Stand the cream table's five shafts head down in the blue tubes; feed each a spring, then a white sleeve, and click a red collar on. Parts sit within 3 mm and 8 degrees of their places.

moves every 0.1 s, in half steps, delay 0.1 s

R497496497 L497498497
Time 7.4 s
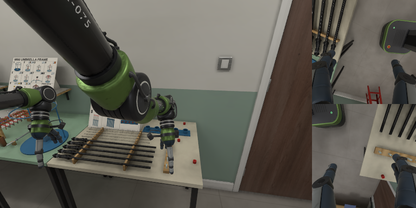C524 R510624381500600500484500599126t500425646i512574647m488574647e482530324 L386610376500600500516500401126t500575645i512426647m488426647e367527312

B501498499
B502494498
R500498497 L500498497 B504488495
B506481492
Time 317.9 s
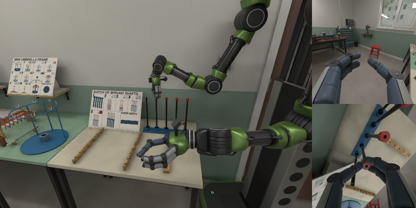C524 R497595493501600492543492410005t500491643i512510645m488515646e584570476 L490582335413508451451503587016t500517646i512484647m488484646e632577366

R503518500
R503508500t500527483m500475489
R504496501
R504490501
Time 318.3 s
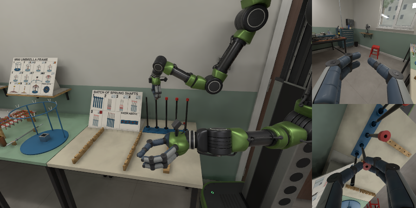C524 R497595493501600492543492410005t500491643i512510645m488516646e584570476 L490582335413508451451503587016t500517646i512484647m488484646e632577366

R504486501
R503486500m500473487
R504490499
R504500499
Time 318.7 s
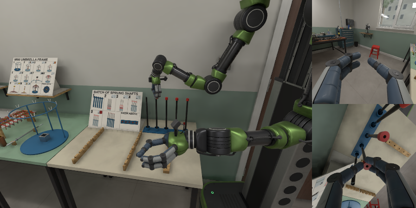C524 R497594493502600492543492410004t500492642i512510645m488516646e584570476 L490582336413508451451503587016t500517646i512484647m488484646e632577366

R503508500
hold
R500506500
hold
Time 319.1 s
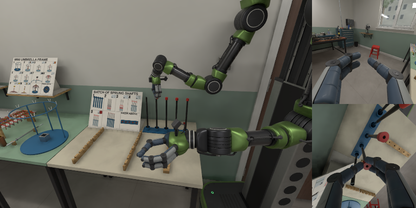C524 R497595493502600492543492410004t500492642i512510645m488516646e584570476 L490582336413508451451503587016t500517646i512484647m488484646e632577366

hold
hold
hold
hold
R503504500
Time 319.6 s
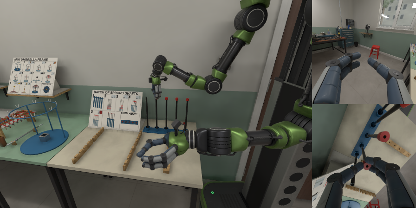C524 R497595493502600492543492410004t500492642i512510645m488516646e584570476 L490582336413508451451503587016t500517646i512484647m488484646e632577366

R503510500
R503516500
R503522500
R503528500
R503532500t500526485
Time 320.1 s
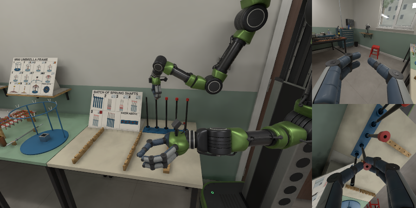C524 R497595493501600492543492410004t500492642i512510645m488516646e584570476 L490582335413508451451503587016t500517646i512484647m488484646e632577366

R504532501
R504526501
R504512501
R504500501
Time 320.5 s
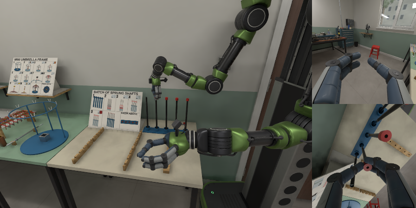C524 R497596493501600492543492410004t500493642i512509644m488517646e584570476 L491582335413508451451503587016t500517646i512484647m488484646e632577366

R503492503
R504488501
R504488501
hold
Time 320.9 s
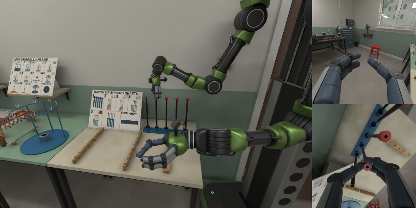C524 R497595493502600491543492410004t500492642i512509645m488517646e584570476 L490583336413508451451503587016t500517646i512484647m488484646e632577366

R504498499
R501506499
hold
R500506500
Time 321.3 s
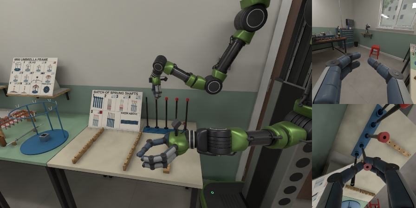C524 R497595493502600492543492410004t500492642i512509645m488517646e584570476 L490582336413508451451503587016t500517646i512484647m488484646e632577366

hold
hold
hold
hold
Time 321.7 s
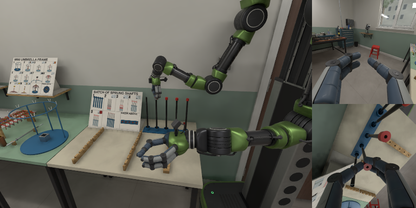C524 R497596493501600492543492410004t500492642i512509645m488517646e584570476 L490582336413508451451503587016t500517646i512484647m488484646e632577366

hold
Rt500525485i500479489m500474488
R503500500t500513494i500490496m500487496
Rt500499500i500500501m500500501
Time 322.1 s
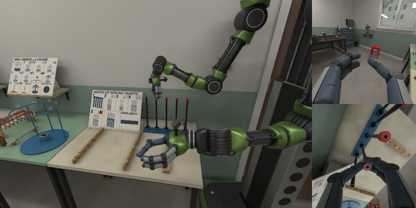C524 R497596493501600492543492410005t500492642i512510645m488518647e584570476 L490582336413508451451503587016t500517646i512484647m488484646e632577366

Rt500498500i500501500m500501500
Rt500497500i500502499m500502499
Rt500497500i500503499m500503499
Rt500489501i500513500m500508499
Rt500486502i500517501m500510499
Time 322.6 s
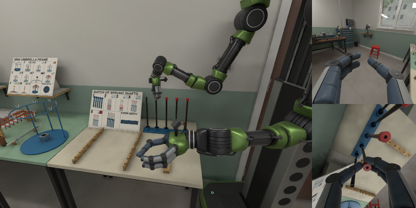C524 R497596493502600492543492410012t500488643i512512645m488521647e585570476 L490582336413508451451503587016t500517646i512484647m488484646e632577366

Rt500488502i500513501m500507500
Ri500506501m500500501
Rt500497501m500497501
R503494500m500497500
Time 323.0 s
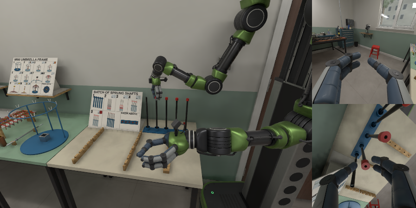C524 R497596493502600492543492410035t500475645i512526646m488528647e585570476 L490582336413508451451503587016t500517646i512484647m488484646e632577366

R503488500
R501476501
R501466501t500499500
R513456510500506500500
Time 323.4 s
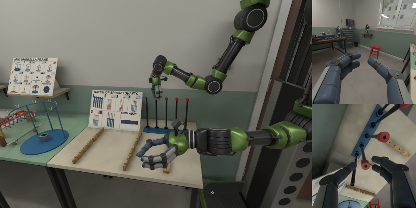C524 R497594493501600492543492410035t500474645i512526646m488526647e584570476 L490582336413508451451503587016t500517646i512484647m488484646e632577366

R529454524500518500500
R554472547499536501500
R577506568499552501500
R594544573499562501500
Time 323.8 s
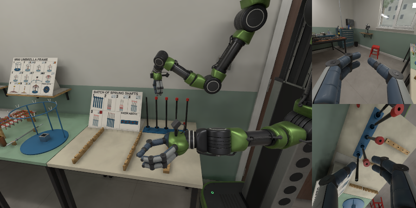C524 R502588498500600491532492406035t500473645i512526646m488526647e586571478 L490582336413508451451503587016t500517646i512484647m488484646e632577366

R601570566500568503500
R601590550500570503500
R600602531500570503500
R596610515500568503500
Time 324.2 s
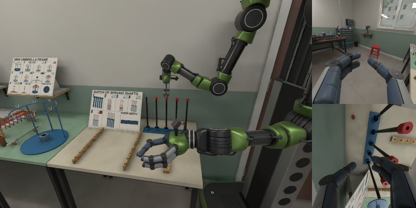C524 R518599508495599491494491401036t500473645i512526646m488526647e600575478 L490582336413508451451503587016t500517646i512484647m488484646e632577366

R595614506503566503500
R595616500503566503500
R595616497503568503500
R592616500503570503500
